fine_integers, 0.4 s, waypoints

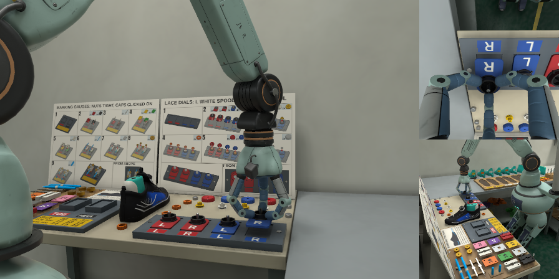R 386 -230 37, 1 0 -100, 49 87 0, 27, tips 0 -22 132, 18 9 132, -19 10 132. Base. Camera -264 -337 265, 95 31 -10, 30 -95 -4
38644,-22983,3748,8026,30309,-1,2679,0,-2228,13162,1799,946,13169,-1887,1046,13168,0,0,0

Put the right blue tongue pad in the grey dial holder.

38529,-22896,3048,8017,30346,-28,1233,0,-1934,12999,1393,699,12912,-1398,771,12901,-21,-11,-3
